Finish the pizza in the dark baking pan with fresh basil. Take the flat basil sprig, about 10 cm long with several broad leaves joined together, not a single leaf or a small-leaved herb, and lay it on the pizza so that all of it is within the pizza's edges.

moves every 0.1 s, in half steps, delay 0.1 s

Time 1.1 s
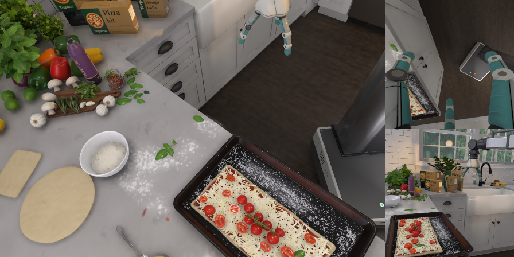C557 R542636414500600500600500501142t500418647i571541647m429541647e566575409

hold
R493500496499488502500t500504500i497498500m503498500
R482500487499470502500t500507500i494497500m506497500
R466500475498446503500t500510500i492495500m508495500
R455500467497426505500t500510500i491495500m509495500
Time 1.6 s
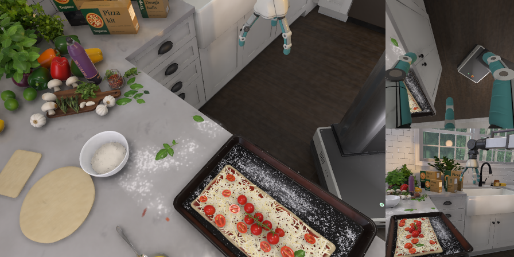C557 R539636411499600499598501520133t500426647i565537647m435537647e564575407

R448500462498414508500t500508500i491495500m509495500
R446500461498412508500t500506500i491495500m509495500
R446498461499410509500t500505500i491495500m509495500
R446498461499410509500t500506500i491495500m509495500
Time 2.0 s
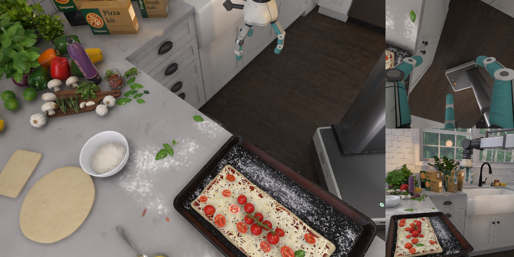C557 R528636404495600496569506572110t500435647i553531647m447531647e555575402

R447498460501410510500t500507500i491495500m509495500
R446498461501412510500t500507500i491494500m509494500
R446498461502412513500t500508500i490494500m510494500
R446498461502412513500t500508500i490494500m510494500
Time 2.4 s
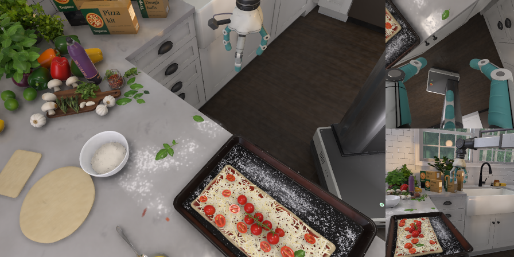C557 R517636396492599493514508599087t500444647i543524647m457524647e547575397

R448498462504410514500t500508500i490494500m510494500
R446498461504410514500t500508500i490494500m510494500
R446498461505412515500t500508500i490494500m510494500
R446498461507412516500t500509499i495497499m505497499
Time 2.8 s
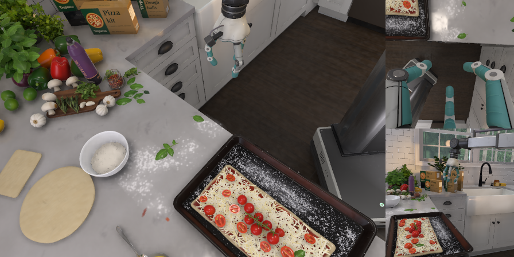C557 R507635388488599489454504589062t500454647i531517647m469517647e538575392

R446496461507412516500t500510500i495498500m504498500
R446496461507412516500t500511500
R446496461509412517500t500501500i498499500m503499500
R448496462509412519500t500508497i488493495m513493495
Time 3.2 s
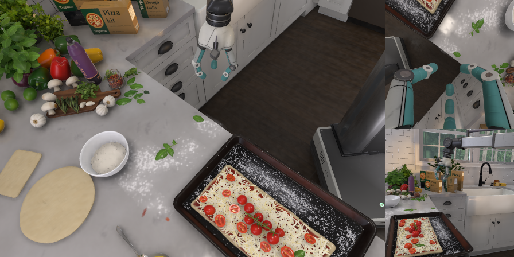C557 R496635380485598486412493546048t500465647i526515647m473515647e530575387

R446496461509412519500t500503500i500500499m501500500
R447496460511412520500t500504501i502501501
R447496460513412521500t500501500i501500500m499500500
R446496461513414521500t500501500i503501501m497501500
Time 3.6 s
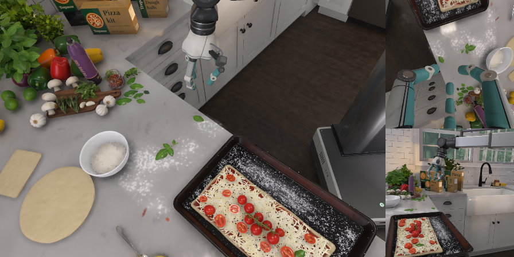C557 R485634372481597483403478487042t500469647i524514646m476514646e521575382

R447496464513414521500
R446496461515414522500
R447496460516414524500
R447494460516414524500
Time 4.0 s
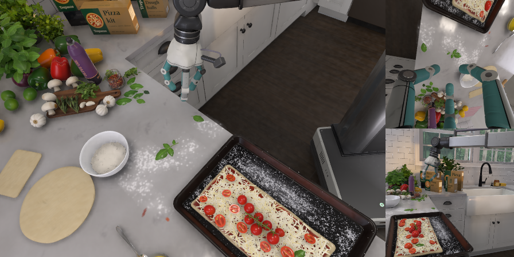C557 R474633364477595480432470433044t500470646i526515646m474515646e513575376

R446494461516416524500
R445494463517416526500
R448494462517418526500
R453494465518424525500
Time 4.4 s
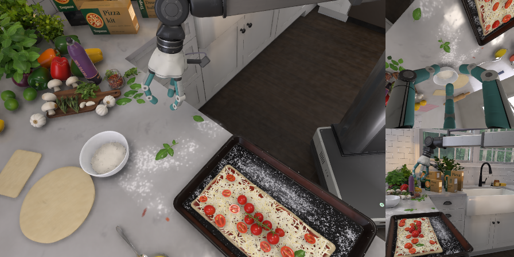C557 R463632356474594477485472405044t500470646i526515646m474515646e504575371

R461496472516436521500
R471496478511452516500
R482498487506472510500
R492498493502488504500
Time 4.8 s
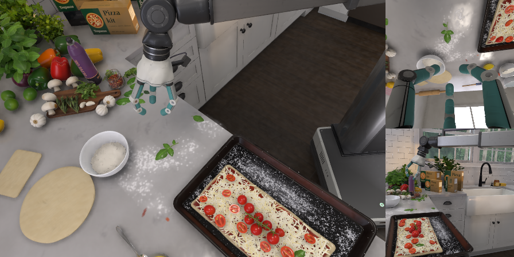C557 R457632351472593475522480404044t500470646i526515646m474515646e499575368

hold
hold
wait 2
R500506500e502508501
R500518500e502518501
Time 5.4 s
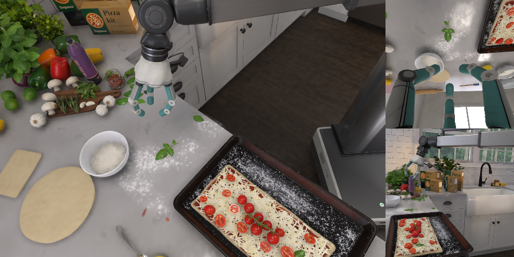C557 R456632351472593475523481405044t500470646i526515646m474515646e498575368

R500532500e502532501
R500544500e500542500
R500554500e499548497
R500560500e496548495
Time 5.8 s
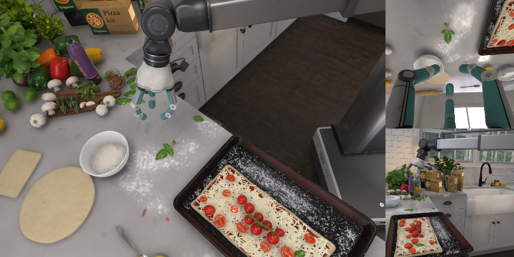C557 R456638351472593475523481405044t500470646i526515646m474515646e498583368

R500560500e498548496
R502560501e499548497
R502558501e500548500
R500558500e501548498
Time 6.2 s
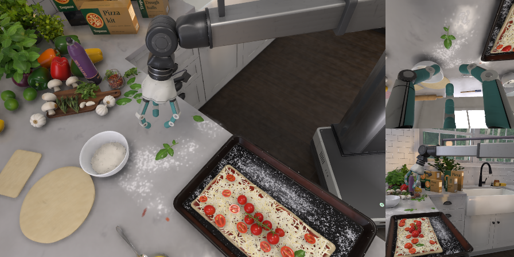C557 R456649351473593476523482404044t500470646i526515646m474515646e498593367

R500558500e500548500
R500560500e498548499
R500556500e500548500
R500556500e500548500
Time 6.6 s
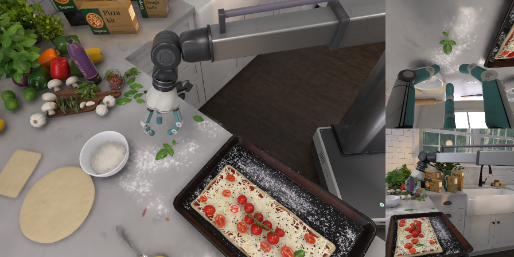C557 R456659351473593476523482404044t500470646i526515646m474515646e498603367

R500558500e500548500
R500556500e500548500
R500556500e501548498
R500552500e503548502
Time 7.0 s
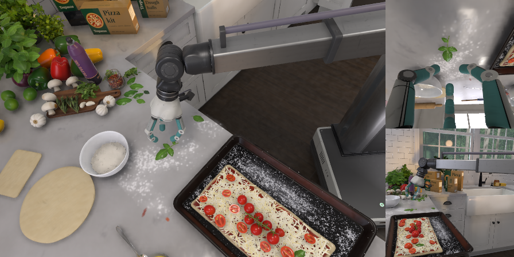C557 R456669351473593475523481404044t500470646i526515646m474515646e498613368

R502542501e507546504
R500528500e505530503
hold
hold
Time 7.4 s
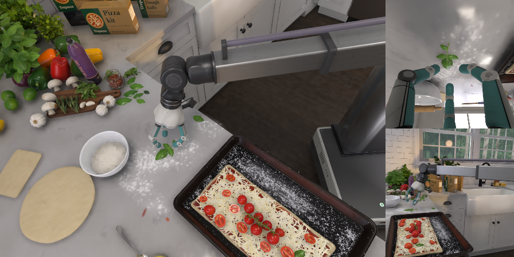C557 R456676351472593475523481405044t500470646i526515646m474515646e498619368

hold
hold
R497500498
R476500486
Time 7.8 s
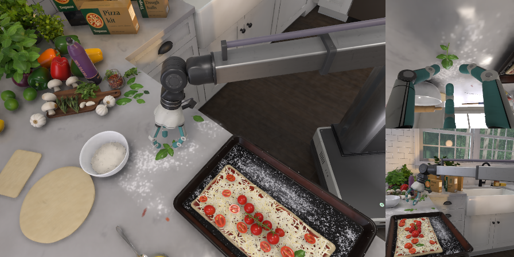C557 R456676351472593475523481405044t500470646i526515646m474515646e498619368

R456500472499500502500
R458500473
R477500484
R493498496
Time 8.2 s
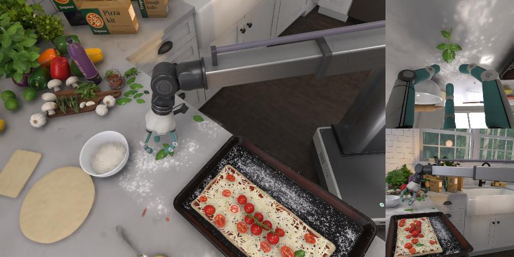C557 R449676347471592474523481405044t500470646i526515646m474515646e491619364

hold
hold
R500498500
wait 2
R500504500
R500516500e499516497
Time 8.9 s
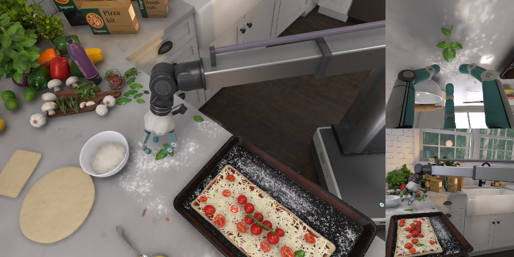C557 R449676347471592474523481405044t500470646i526515646m474515646e491619364

R500534500e499532497
R500548500e498544496
R500552500e498550496
R500546500e501546498
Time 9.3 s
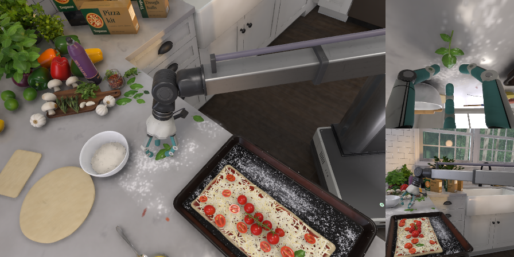C557 R449684347471592474523481405044t500470646i526515646m474515646e491627364

R500528500e501530498
R500510500
R499504497501500498500
R499504497t500497502
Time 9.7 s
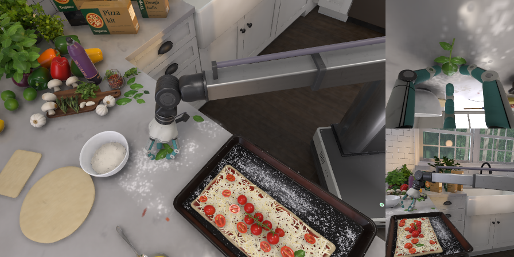C557 R449687347471592475523481405042t500472645i524516646m474515646e491631364

Rt500496502i503498501
hold
Rt500498502i502498501
Rt500502501i499496501m503498500
Rt500505501i495495501m507496500
Rt500508501i493493501m509495501
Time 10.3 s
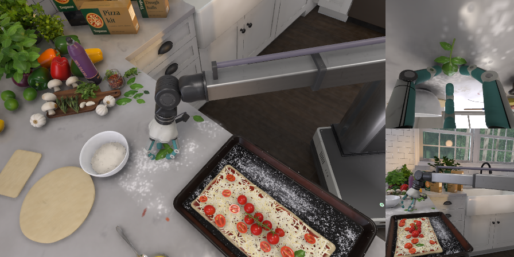C557 R449687347471592476523482404037t500474645i522515646m477513646e491631364

Rt500499501i501498500m501500500
Rt500501500i498496499m504498499
Rt500501500
Rm503498499
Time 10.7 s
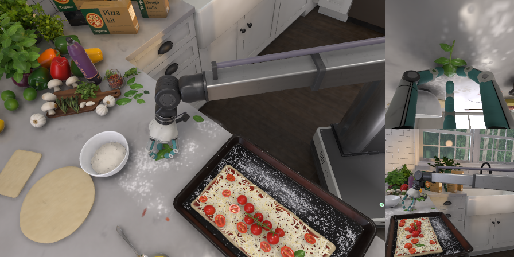C557 R449688347471592476523482404027t500478645i518512646m482511646e491631364

hold
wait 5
R499498495
R499484495e498484499
R499466495e498466499
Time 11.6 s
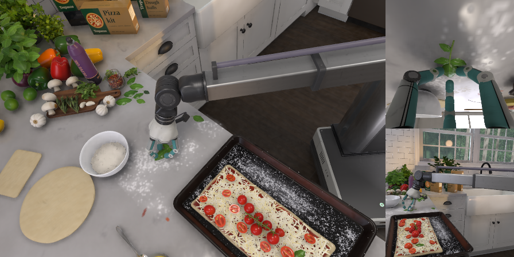C557 R449687347471593475523482404026t500479646i518512646m483510645e491630363

R500448500t500502500i498498500m501499500e501454503
R500440500e504450505
R499440502i498498499e506450506
R500444500e502452504
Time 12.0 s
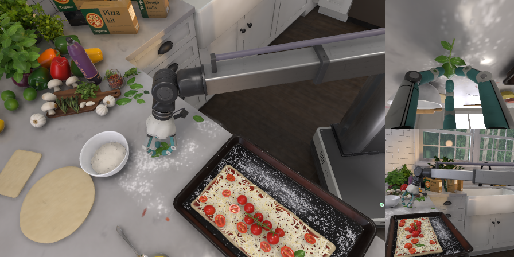C557 R449678346471592474523481405024t500479646i517511646m484509645e492620364

R500454500e497452498
R501472498e498470496
hold
hold
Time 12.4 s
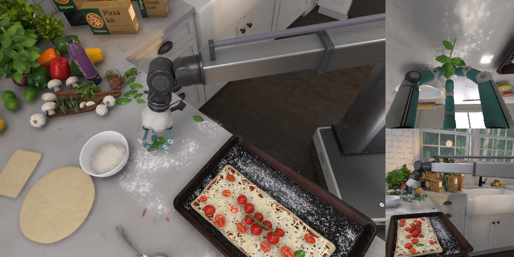C557 R449671346471592475523481405023t500479646i517511645m484509645e491614364

R500502500
hold
hold
R518500485500496500500
R536500466500492500500
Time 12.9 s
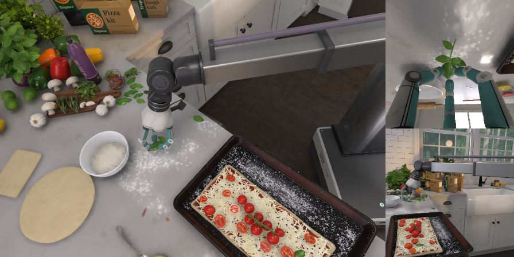C557 R449671347471592475523481405024t500479646i517511645m484509645e492614363

R561500443501488498500
R574502432503486499500
R582502423503484499500
R583500421501484498500
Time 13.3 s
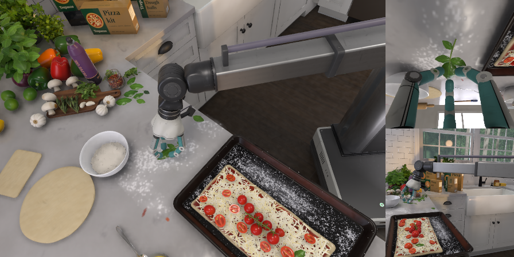C557 R461671335474593474531482407024t500479646i517511645m484509645e504614353

R582500423501484498500
R583500426501484498500
R584500424500484500500
R582500423498484499500
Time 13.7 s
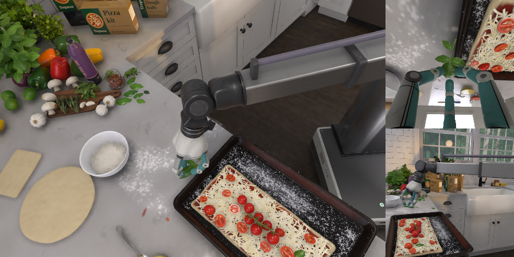C557 R478671320478593472541483410024t500479646i517511645m484509645e518614340

R577500427498486499500
R569500434501486498500
R555502449501490498500
R538500462500492500500
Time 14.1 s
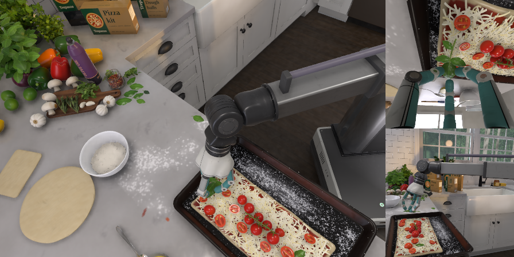C557 R493671306481593470550482415024t500479646i517511645m484509645e530614330

R523500481
R511500490
hold
R501500498
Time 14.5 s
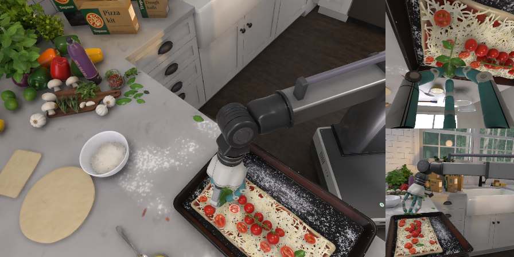C557 R498671302482593469552482416024t500479646i517511645m484509645e533614328

hold
hold
hold
R500506500
R500518500e498518499
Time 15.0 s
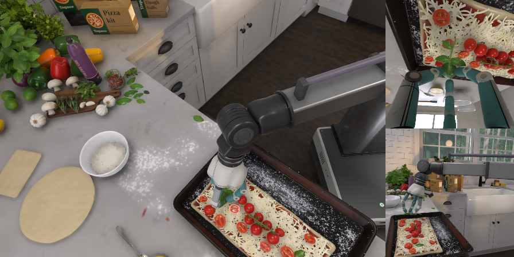C557 R498671302482593469552482416024t500479646i517511645m484509645e533614328

R500534500e498534499
R500546500e498544499
R500546500e498546499
R500534500e498534499
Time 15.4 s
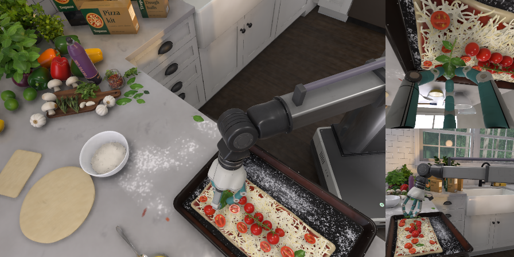C557 R498678302482593469552482416024t500479646i517511645m484509645e533622328

hold
hold
hold
hold
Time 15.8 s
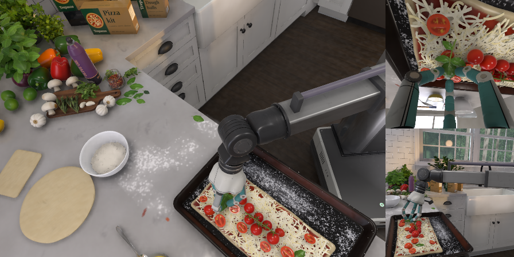C557 R498681302482593469552482416024t500479646i517511645m484509645e533624328

Rt500501499
Rt500500499i500499500m499501500
Rt500497500i504501501m496503501
Rt500494501i507503501m493505501
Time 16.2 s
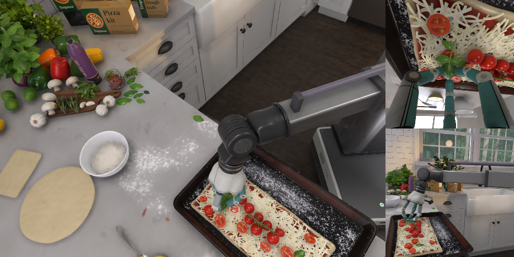C557 R498681302482593469552482416025t500478646i518510646m483510646e533624328

Rt500494501m493504501
hold
hold
Ri501501500
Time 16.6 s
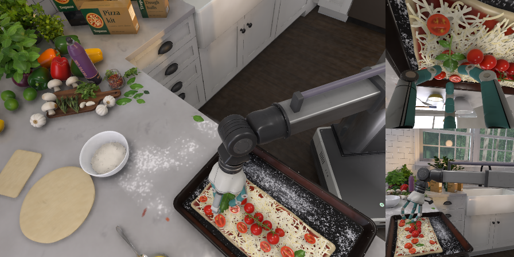C557 R498681302482593469552482416039t500472647i524514646m476514647e533624328

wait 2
R500498500
R500490500e498490499
R500476500e498476499
R500460500e499462502
R500446500e501454503
